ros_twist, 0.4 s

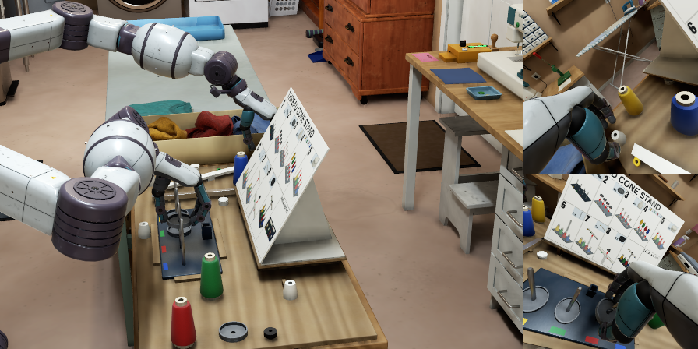R 620 -42 107, -2 2 -100, 99 -17 -2, 50, tips 21 16 153, 33 86 155, 9 87 155. L 879 418 78, 0 0 -100, -95 30 0, 39, tips 21 -28 153, 33 -88 155, 9 -88 154. Base. Camera 563 -1747 971, 13 90 -41, 99 -15 -2

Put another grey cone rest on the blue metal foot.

right_twist: {linear: {x: -0.001, y: 0.000, z: -0.126}, angular: {x: 0.00, y: 0.00, z: 0.00}}
right_gripper: {position: 0.035}
right_thumb: {thumb_x: 0.000, thumb_y: 0.000, thumb_z: 0.000}
right_index: {index_x: 0.000, index_y: 0.000, index_z: 0.000}
right_middle: {middle_x: 0.000, middle_y: 0.000, middle_z: 0.000}
left_twist: {linear: {x: 0.000, y: 0.000, z: 0.000}, angular: {x: 0.00, y: 0.00, z: 0.00}}
left_gripper: {position: 0.039}
left_thumb: {thumb_x: 0.000, thumb_y: 0.000, thumb_z: 0.000}
left_index: {index_x: 0.000, index_y: 0.000, index_z: 0.000}
left_middle: {middle_x: 0.000, middle_y: 0.000, middle_z: 0.000}
cmd_vel: {linear: {x: 0.000, y: 0.000}, angular: {z: 0.000}}
